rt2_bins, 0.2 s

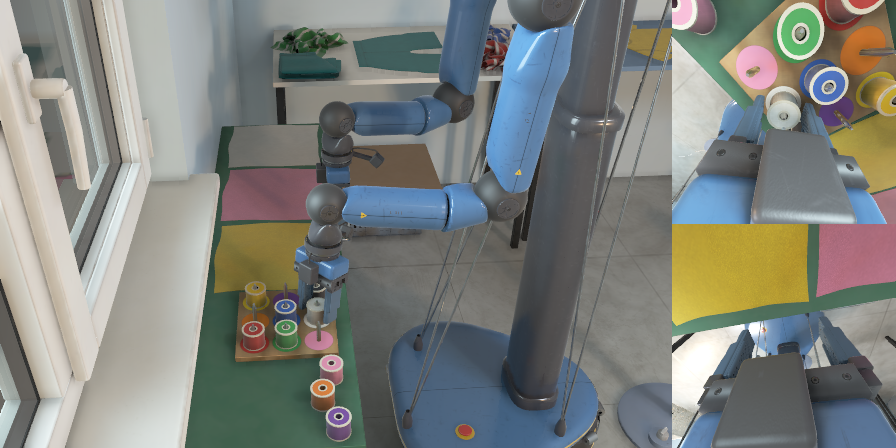R 386 -52 816, 0 0 -100, 0 -100 0, 94. L 446 257 787, 10 10 -99, 70 -71 -1, 54. Base. Camera 480 1312 1682, -5 -83 -55, -100 7 0

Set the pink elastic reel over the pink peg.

0 128 128 128 128 128 128 0 128 129 141 128 128 128 108 128 128 128
